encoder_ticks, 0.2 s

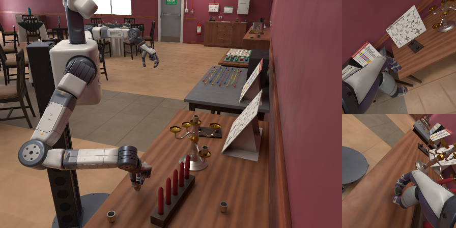R joints -36 34 31 114 78 -80 -72, 274 -392 56, 0 0 -100, 50 86 -1, 22, tips 15 28 124, 23 66 125, 6 64 126, -10 43 56, -22 42 51. L joints 39 104 -33 120 106 -54 -4, 430 400 373, 0 0 -100, -91 42 0, 55, tips 15 -12 125, 24 -82 125, 6 -82 126, -10 -40 66, -21 -39 59. Torso joints 720. Base. Camera 223 -1291 769, 19 90 -40, 98 -20 2
1641,2429,2404,3347,2936,1142,1227,22,15,28,124,23,66,125,6,64,126,-10,43,56,-22,42,51,2496,3234,1677,3412,3252,1432,1999,55,15,-12,125,24,-82,125,6,-82,126,-10,-40,66,-21,-39,59,720,0,0,2048

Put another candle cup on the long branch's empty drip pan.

1628,2431,2417,3376,2943,1132,1242,7,17,45,119,23,58,123,6,56,122,-11,44,55,-22,42,51,2497,3235,1675,3412,3253,1433,1997,55,15,-12,125,24,-82,125,6,-82,126,-10,-40,66,-22,-39,59,720,0,0,2048
